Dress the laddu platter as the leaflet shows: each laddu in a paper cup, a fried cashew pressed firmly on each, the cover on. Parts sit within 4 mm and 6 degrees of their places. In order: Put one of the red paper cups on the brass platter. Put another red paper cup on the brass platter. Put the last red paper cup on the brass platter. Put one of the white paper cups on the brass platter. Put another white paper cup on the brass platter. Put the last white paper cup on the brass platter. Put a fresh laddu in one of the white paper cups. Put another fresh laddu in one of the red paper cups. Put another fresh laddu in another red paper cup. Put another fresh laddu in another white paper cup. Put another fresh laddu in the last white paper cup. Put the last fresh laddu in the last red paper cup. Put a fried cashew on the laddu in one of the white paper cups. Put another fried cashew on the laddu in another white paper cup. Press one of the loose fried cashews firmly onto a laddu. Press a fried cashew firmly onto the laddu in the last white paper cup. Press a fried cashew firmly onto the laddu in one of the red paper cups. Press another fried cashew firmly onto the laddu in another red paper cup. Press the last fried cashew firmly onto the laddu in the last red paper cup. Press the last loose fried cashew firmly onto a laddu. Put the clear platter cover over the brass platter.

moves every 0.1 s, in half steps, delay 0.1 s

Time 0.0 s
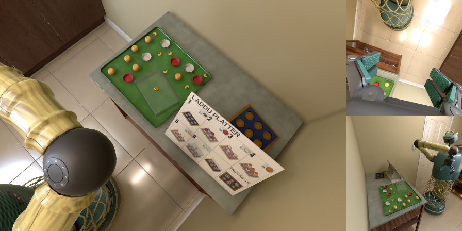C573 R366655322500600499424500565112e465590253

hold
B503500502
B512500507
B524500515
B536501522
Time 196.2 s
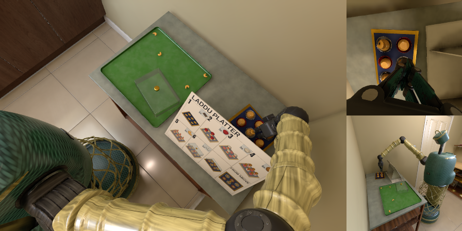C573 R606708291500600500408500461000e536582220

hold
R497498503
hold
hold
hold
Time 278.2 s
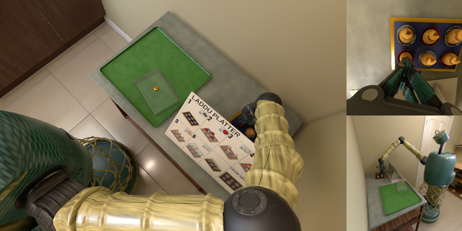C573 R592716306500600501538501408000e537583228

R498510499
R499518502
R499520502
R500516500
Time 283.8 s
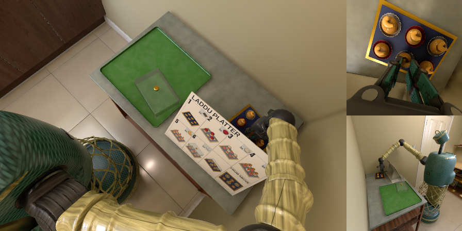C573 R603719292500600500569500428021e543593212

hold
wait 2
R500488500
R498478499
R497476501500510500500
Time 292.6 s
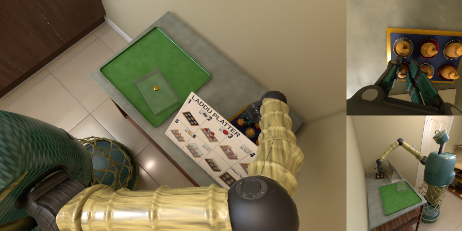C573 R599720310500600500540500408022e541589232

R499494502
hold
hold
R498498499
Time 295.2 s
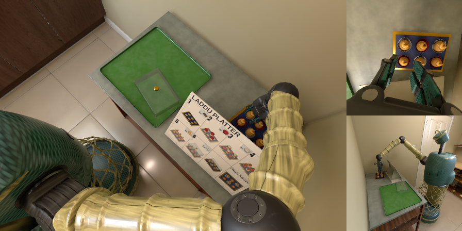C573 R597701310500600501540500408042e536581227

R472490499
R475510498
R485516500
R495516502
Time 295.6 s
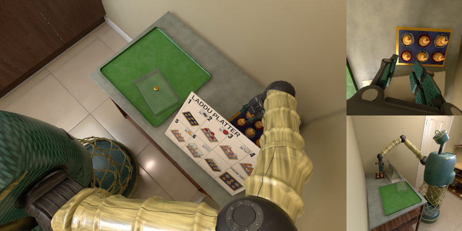C573 R592700309500600500540500408042e533577225

R499510502
R500506500
hold
hold
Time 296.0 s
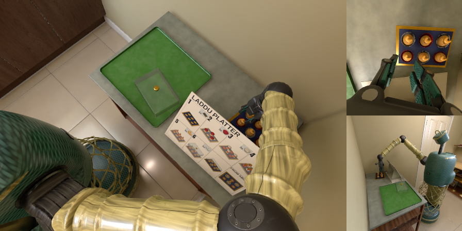C573 R592702309500600500540500408042e534578226

hold
R497486501
R495472502
R477460514
R453456528
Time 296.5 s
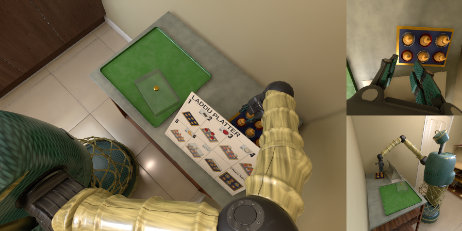C573 R592699309500600500540500408042e533577225

R430462542500502500500e467460523
R415474553500504500500
R408484559500506500500
R406492558500508500500
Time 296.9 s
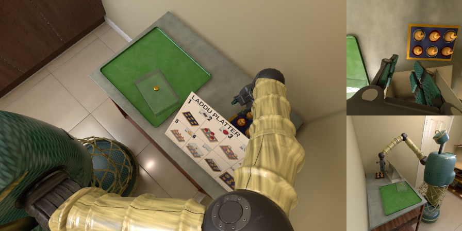C573 R579692318501600500539500408042e527569229

R406496558500508500500e462468549
R407496556499506502500e475482539
R405498556501506503500e486492529
R406500554502508501500e480488533
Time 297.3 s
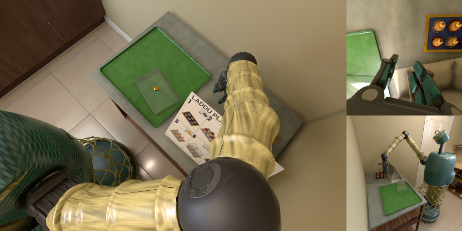C573 R558690330501600500534499406042e519563239

R403500550502508501500e466480544
R400498547499506502500e476486536
R397498544499506502500e485492526
R397500535502506501500e475486529
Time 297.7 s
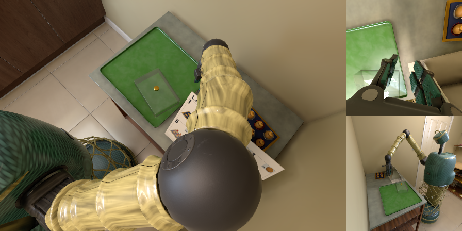C573 R538690341501600500528500404042e513560247

R396502526502506501500e464480528
R391500517501508503500e478488517
R389502506499508502500e478486510
R396508495499506502500
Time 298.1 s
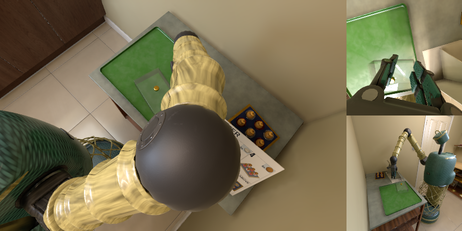C573 R512691347501600500522500403042e506555254

R404526490
R416544493502502501500
R446554495
R476552496
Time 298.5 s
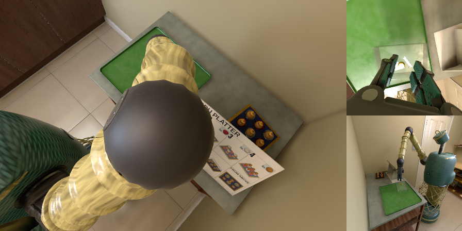C573 R494696345501600500520500402042e499553260

R494540500
R500526500
R500514500
R498506499
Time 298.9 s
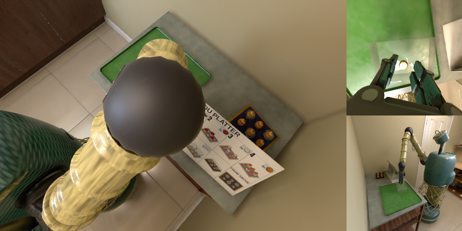C573 R491705345501600500520500402042e498555267

hold
R500500500
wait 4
R500500500
hold
hold
R500488500
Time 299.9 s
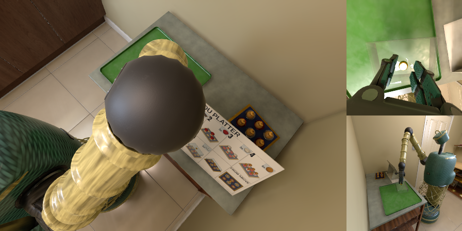C573 R491706345500600500520500402042e498555268

R499478502500496500500
R498478506500486500500
R498486510500476500500
R499498513500474500500
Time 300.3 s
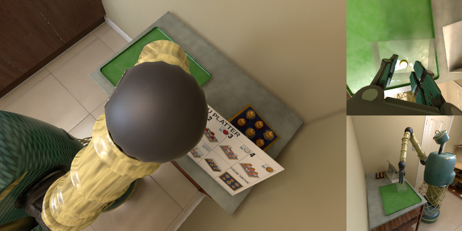C573 R491702345500600501525500403042e499555265

R497508512500476500500e513512510
R498516506
R499518502500496500500
R500514500
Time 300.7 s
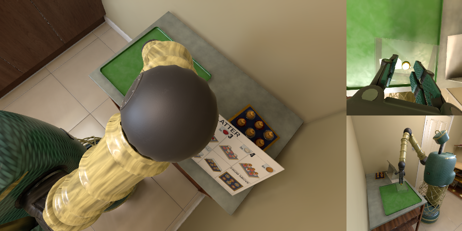C573 R491704347500600501540500408042e502557266

R500508500
hold
hold
hold
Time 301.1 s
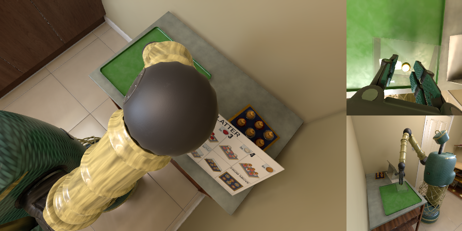C573 R491706347500600501540500408042e503558268

hold
R500492500
R500482500500498500500
R497480501500492500500
R497484501498486499500
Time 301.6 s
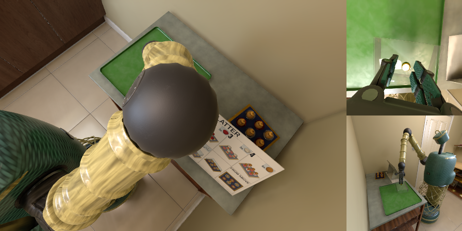C573 R491703347500600501541501409042e503557265

R499498502498486499500
R497512501500490500500
R498518499500494500500
R500514500
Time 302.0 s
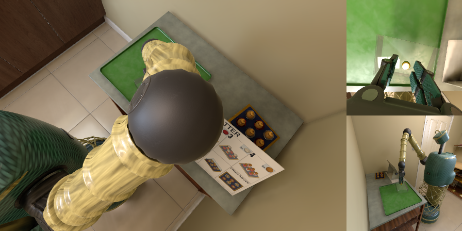C573 R490703348500600500548500412042e505558265

R499510502
hold
R498502499
hold
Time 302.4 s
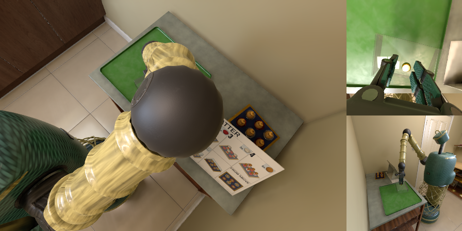C573 R490706348500600500549500413042e505559267

hold
R500500500
hold
R499506493
R496514488
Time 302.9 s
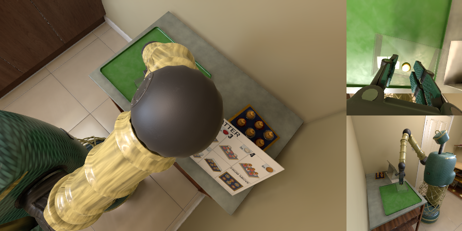C573 R490706347500600500549500413042e505559267

R496524488
R498530490
R500526494
R501518498
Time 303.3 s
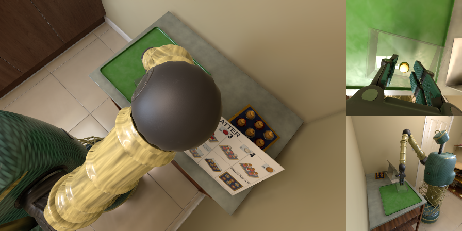C573 R490712345500600500549500413042e505561270

R498512499
R497508501
R499504502
hold
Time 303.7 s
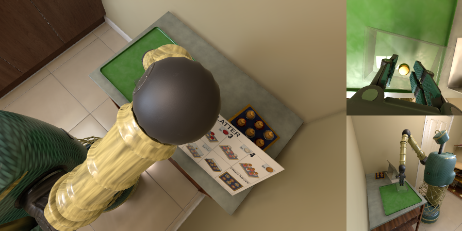C573 R490714345500600500549500413042e505561271

hold
hold
R498500499500500500472
hold
hold
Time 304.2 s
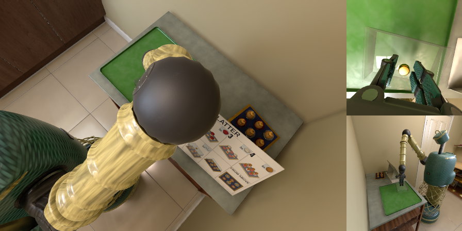C573 R490714345500600500549500413037e505562271

hold
R500494500
R500484500
R500472500
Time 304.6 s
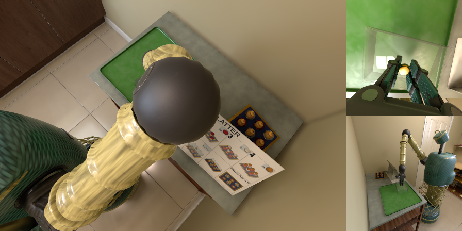C573 R490714345500600500549500413023e505561271

R498460499
R497458501
R500464500e495486476
R500478500
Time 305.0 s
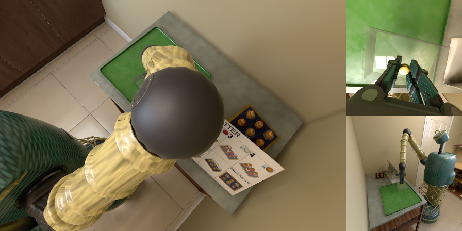C573 R490707345500600500549500413023e505559266

R500490500
hold
hold
Re484492506
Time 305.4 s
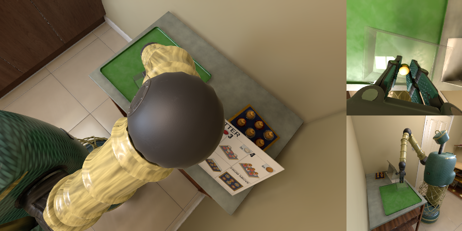C573 R490704345500600500549500413023e504558264

Re457478519
Re439470526
R497498501e433470530
Re431474530
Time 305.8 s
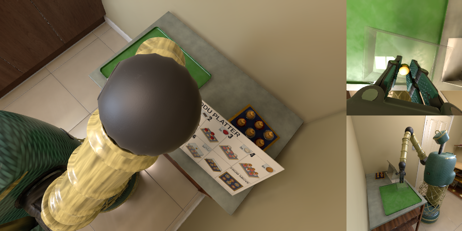C573 R490704345500600500549500413023e497554267

Re436478529
Re439480526
Re441484527
Re441486527
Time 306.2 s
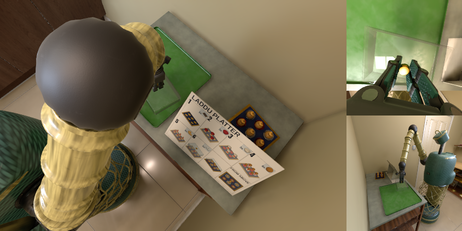C573 R490704345500600500549500413023e483549273

Re447490523
hold
hold
hold
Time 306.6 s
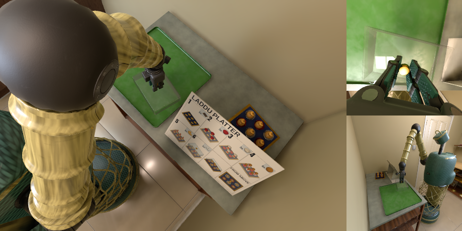C573 R490704345500600500549500413023e474547278

R500486500e508496486
R499468502e521492465
R505442504e541490439
R512422512e562494420
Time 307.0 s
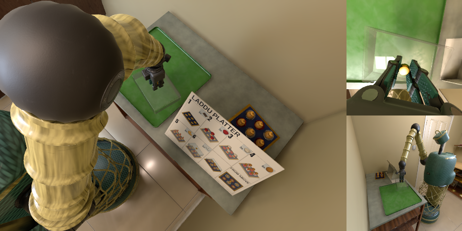C573 R490700345500600500549500413023e476546274

R531416528e585510423
R550426547e601532440
R565450562e611556468
R577472569500498500500e609570494
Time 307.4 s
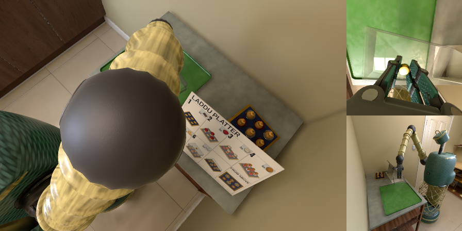C573 R498683352500600500549500413023e492548259

R588486565e587564510
R595496553502498501500e557550515
R599498527503498499500
R603500498
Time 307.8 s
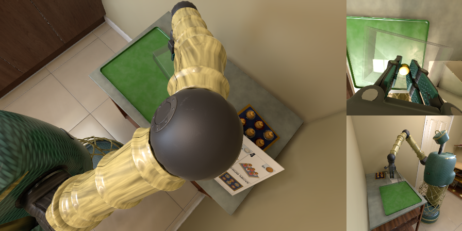C573 R517681365499600499551500414023e511561260

R605498472501498498500
R603500456
R596498447501498498500
R590498440500496500500e533516442
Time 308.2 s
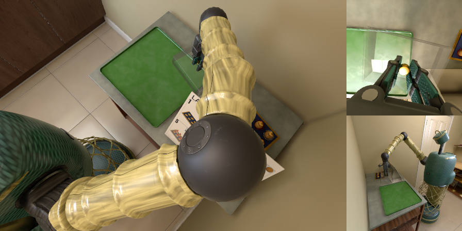C573 R542681357500600500552500414023e522569251

R586498434
R583498431
R584498429499498497500
R584498429
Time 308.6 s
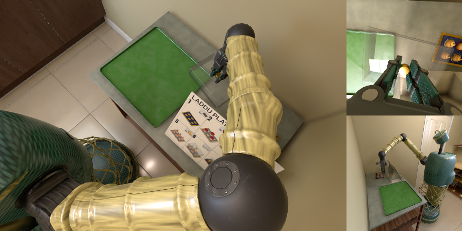C573 R559681344500600500553500415023e527572241

R582498428500498500500
R580498429500498500500e520520443
R582498428e517518449
R584498429499498497500e516522451
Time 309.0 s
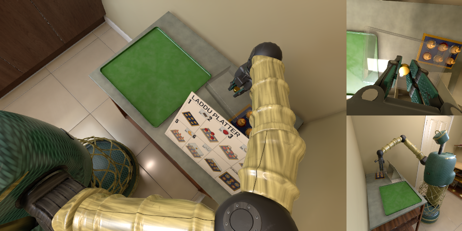C573 R579681327500600501555501416023e534578224

R582502428e518526451
R581508430500498500500e519530456
R579516431500498500500
R578526433
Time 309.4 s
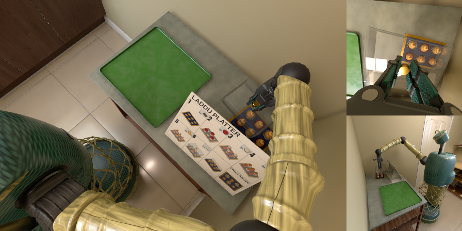C573 R595682313500600501556501417023e537583216

R571542439
R561556448
R538560466
R517554485
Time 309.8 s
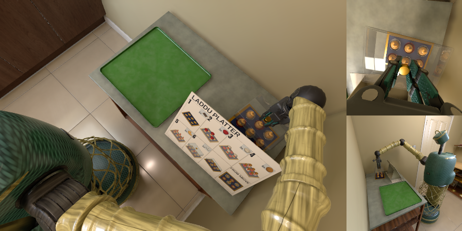C573 R610693301500600501556501417023e542591210

R503538497
R497524501
R495510502
R497506501
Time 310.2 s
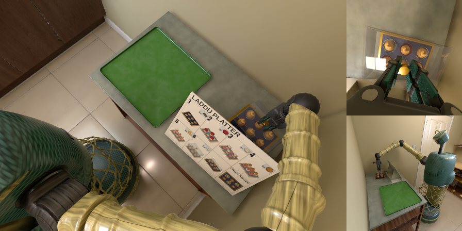C573 R611701300500600500556500417023e544596210

hold
hold
hold
hold
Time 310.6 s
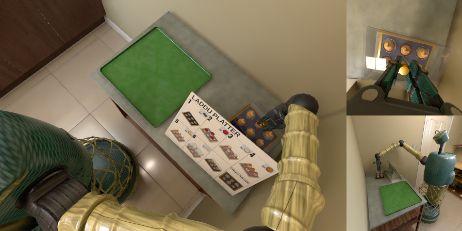C573 R611702300500600500556500417023e545596210

hold
hold
R497496501
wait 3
R497506501
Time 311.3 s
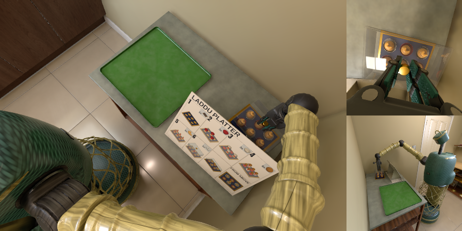C573 R611701300500600501556500417023e545596210

R497516501
R498528499
R498532499
R498526499e504504510
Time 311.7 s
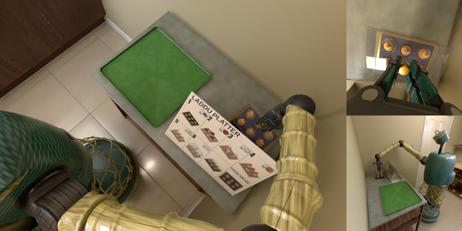C573 R611705300500600500556500417023e545598211

R497516501e502500510
R497506501e502502505
R497502501
R500500500
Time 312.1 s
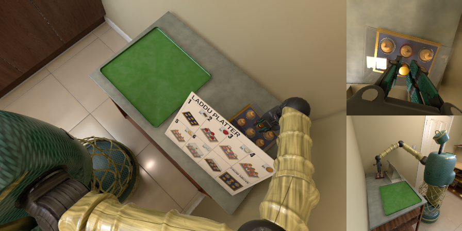C573 R611710300500600500556500417023e546599213

hold
hold
R497496501
hold
R498504499
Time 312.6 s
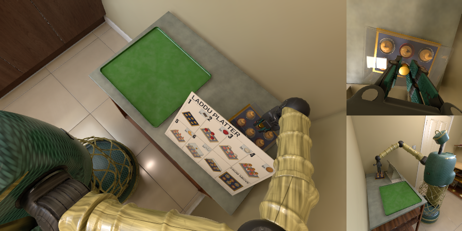C573 R611710300500600501556500417023e546599213

R498510499
R500512500
R500510500
R498506499
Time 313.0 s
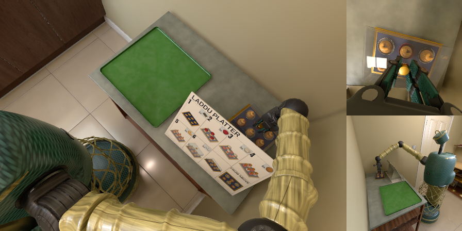C573 R611713300500600500556500417023e547600213

R497504501
hold
hold
hold
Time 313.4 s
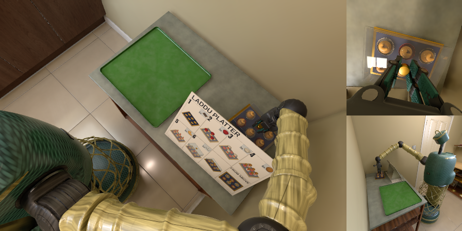C573 R611714300500600500556500417023e547600213

R498498499500500500519
hold
hold
hold
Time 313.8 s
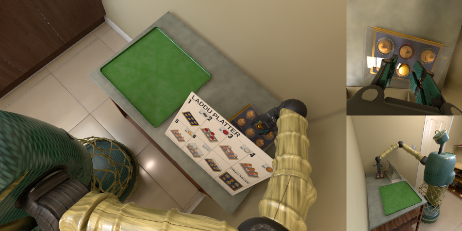C573 R611714300500600500556500417042e547600213

hold
R498486499
R498468499
R497438501
R497414501500500500528
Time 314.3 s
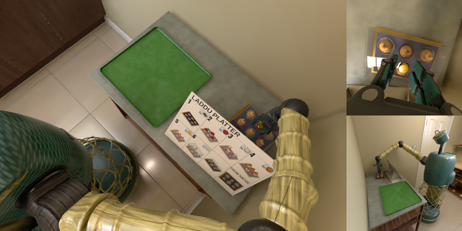C573 R611711300500600500556500417042e546599212

R497404501
R498408499
R500430500
R499456502
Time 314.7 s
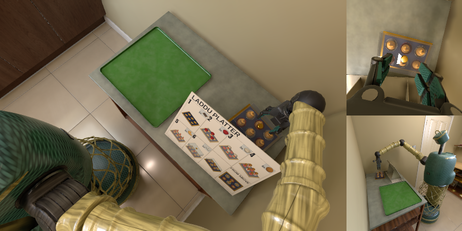C573 R611692300500600501556501417070e543593208

R497482501
R497494501
hold
hold
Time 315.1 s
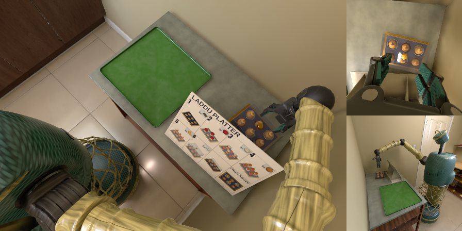C573 R611686300500600501556500417070e541591208

hold
hold
hold
hold
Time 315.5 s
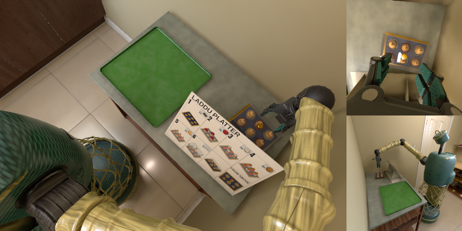C573 R611686300500600500556500417070e541591208

hold
hold
hold
hold
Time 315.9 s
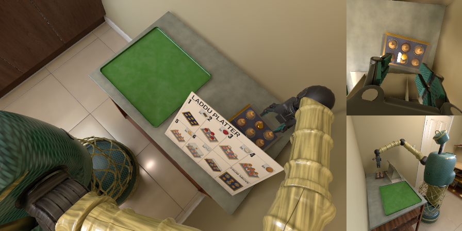C573 R611686300500600500556500417070e541591208

done
